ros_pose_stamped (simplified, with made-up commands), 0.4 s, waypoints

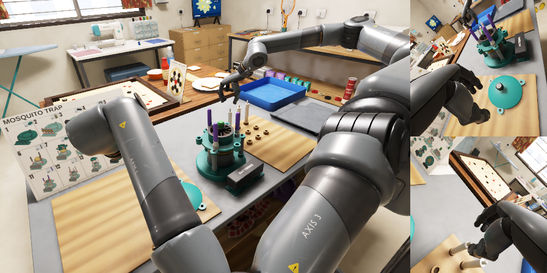R 649 -36 187, 1 0 -100, 93 36 1, 38, tips 17 20 124, 26 74 125, 6 74 125, -13 41 66. L 420 448 204, 0 0 -100, -64 76 0, 45, tips 17 -16 124, 26 -78 125, 6 -78 124, -15 -78 121. Base. Camera -22 574 598, 68 -48 -55, -60 -80 -4
right_pose: {position: {x: 0.6485, y: -0.0359, z: 0.1870}, orientation: {x: 0.567, y: 0.824, z: 0.001, w: 0.004}}
right_gripper: {position: 0.0379}
right_thumb: {thumb_x: 0.0167, thumb_y: 0.0196, thumb_z: 0.1236}
right_index: {index_x: 0.0260, index_y: 0.0742, index_z: 0.1249}
right_middle: {middle_x: 0.0056, middle_y: 0.0738, middle_z: 0.1247}
right_ring: {ring_x: -0.0131, ring_y: 0.0405, ring_z: 0.0664}
left_pose: {position: {x: 0.4197, y: 0.4476, z: 0.2039}, orientation: {x: 0.343, y: -0.939, z: 0.001, w: 0.001}}
left_gripper: {position: 0.0454}
left_thumb: {thumb_x: 0.0165, thumb_y: -0.0158, thumb_z: 0.1237}
left_index: {index_x: 0.0263, index_y: -0.0777, index_z: 0.1251}
left_middle: {middle_x: 0.0056, middle_y: -0.0776, middle_z: 0.1244}
left_ring: {ring_x: -0.0154, ring_y: -0.0779, ring_z: 0.1209}
base: {forward: 0.0000, left: 0.0000, turn_left: 0.000}

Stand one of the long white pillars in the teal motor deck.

right_pose: {position: {x: 0.6514, y: -0.0427, z: 0.1578}, orientation: {x: 0.576, y: 0.817, z: 0.000, w: -0.001}}
right_gripper: {position: 0.0380}
right_thumb: {thumb_x: 0.0168, thumb_y: 0.0212, thumb_z: 0.1236}
right_index: {index_x: 0.0260, index_y: 0.0721, index_z: 0.1249}
right_middle: {middle_x: 0.0056, middle_y: 0.0724, middle_z: 0.1247}
right_ring: {ring_x: -0.0134, ring_y: 0.0406, ring_z: 0.0658}
left_pose: {position: {x: 0.4198, y: 0.4480, z: 0.2037}, orientation: {x: 0.343, y: -0.939, z: 0.001, w: 0.001}}
left_thumb: {thumb_x: 0.0165, thumb_y: -0.0154, thumb_z: 0.1237}
left_index: {index_x: 0.0264, index_y: -0.0778, index_z: 0.1251}
left_middle: {middle_x: 0.0056, middle_y: -0.0777, middle_z: 0.1243}
left_ring: {ring_x: -0.0151, ring_y: -0.0778, ring_z: 0.1208}
